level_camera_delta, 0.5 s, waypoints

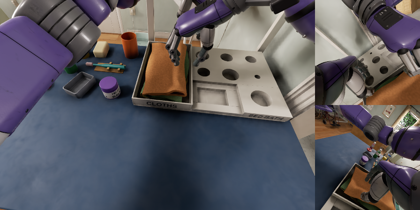R 75 231 293, 0 100 0, -99 0 17, 34, tips 15 22 124, 21 71 126, 4 71 125, -12 72 122. L 104 229 422, 0 100 0, -99 0 17, 34, tips 15 -23 124, 21 -71 125, 4 -71 125, -13 -72 122. Base. Head 8 56. Camera 355, 0 83 56, 100 0 0

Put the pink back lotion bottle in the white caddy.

R500487500500501500500t500499500i500500500m500500500r500500500 L500487500500500500502t500502501i500496501m500499501r500501500 B500500500 E500499
